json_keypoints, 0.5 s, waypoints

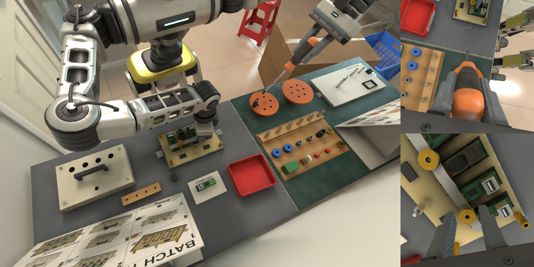R 336 -28 846, 0 0 -100, -92 39 0, 31. L 350 271 1086, -4 -49 -87, -100 8 0, 29. Base. Camera 607 -212 1451, -40 26 -88, 48 88 5
{"right": {"points": [336.4, -28.4, 966.3, 359.6, -38.5, 846.2, 312.3, -18.3, 846.4]}, "left": {"points": [355.3, 330.7, 1190.1, 326.0, 273.4, 1085.9, 374.6, 269.4, 1085.9]}, "base": [0.0, 0.0, 0.000]}

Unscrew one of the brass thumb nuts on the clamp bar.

{"right": {"points": [336.1, -28.9, 966.4, 335.7, -54.3, 846.3, 336.4, -2.9, 846.4]}, "left": {"points": [355.4, 330.7, 1190.2, 339.7, 272.2, 1086.1, 361.0, 270.4, 1086.0]}}
